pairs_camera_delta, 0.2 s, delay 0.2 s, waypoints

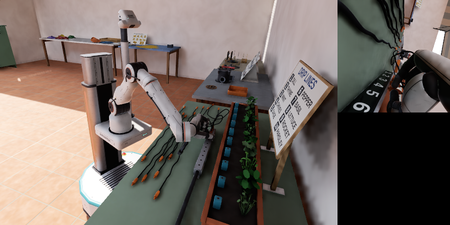R 236 120 1100, 85 30 42, -27 -45 85, 0, tips 22 54 154, 26 79 157, 10 64 89, -14 61 79, -31 59 72. Base. Camera 1420, 3 -90 -43

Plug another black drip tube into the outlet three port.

position x=+0 y=+9 z=+3 rotation rx=-0.3 ry=+6.6 rz=+3.7 thumb thumb_x=+4 thumb_y=+13 thumb_z=-7 index index_x=+3 index_y=-16 index_z=-9 middle middle_x=+0 middle_y=+0 middle_z=+0 ring ring_x=+0 ring_y=+0 ring_z=+0 little little_x=+1 little_y=+0 little_z=+0 | base forward=+0 left=+0 turn_left=+0.0
